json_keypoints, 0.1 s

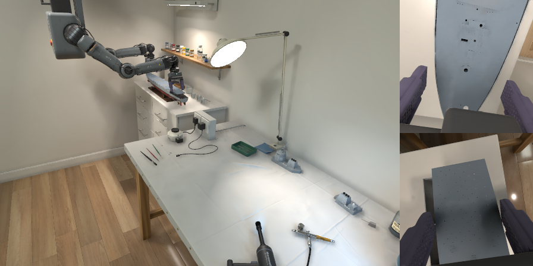R 652 -342 956, 0 -37 -93, -100 -1 0, 80. L 678 258 957, 0 0 -100, -100 0 0, 94. Base. Camera -152 -1976 1496, 48 76 -44, 86 -51 5
{"right": {"points": [652.3, -297.3, 1067.4, 702.0, -341.2, 955.7, 602.5, -342.1, 956.1]}, "left": {"points": [678.2, 257.4, 1077.3, 621.5, 257.5, 957.1, 735.5, 257.8, 957.4]}, "base": [0.0, 0.0, 0.000]}

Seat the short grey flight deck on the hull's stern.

{"right": {"points": [664.8, -300.2, 1061.4, 713.3, -344.1, 949.9, 617.3, -345.0, 949.9]}, "left": {"points": [678.2, 264.7, 1062.2, 621.7, 264.8, 942.0, 735.7, 265.1, 942.5]}}
